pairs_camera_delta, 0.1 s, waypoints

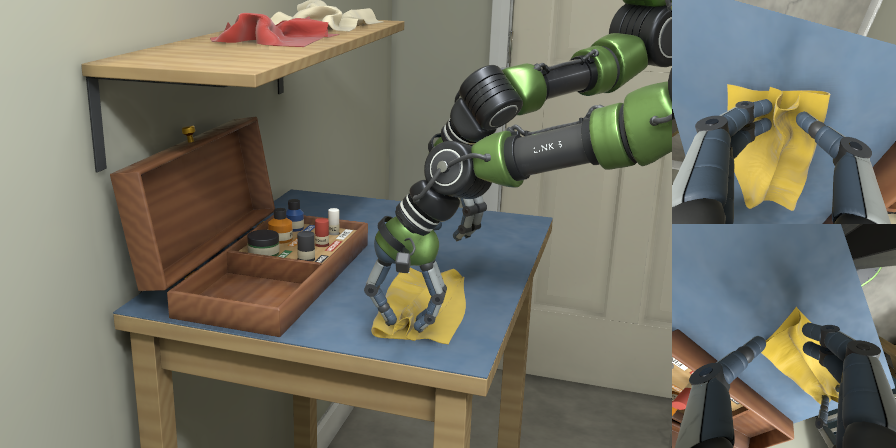R 189 3 1404, 0 95 33, 65 25 -72, 40, tips 0 -29 146, 12 28 147, -12 28 146. L 102 135 1230, 2 94 33, -97 -6 23, 26, tips 0 22 145, 12 -21 146, -12 -21 146. Base. Camera 559, 0 -94 -33

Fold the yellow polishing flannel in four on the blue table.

R: position x=-1 y=-11 z=+1 rotation rx=+0.5 ry=+7.2 rz=+2.6 thumb thumb_x=+0 thumb_y=-1 thumb_z=-1 index index_x=+0 index_y=+0 index_z=+0 middle middle_x=+0 middle_y=+0 middle_z=+0 | L: position x=-4 y=-1 z=+0 rotation rx=+0.0 ry=+0.9 rz=+0.3 grip=+2 thumb thumb_x=+0 thumb_y=+1 thumb_z=+0 index index_x=+0 index_y=+0 index_z=+1 middle middle_x=+0 middle_y=-1 middle_z=+1
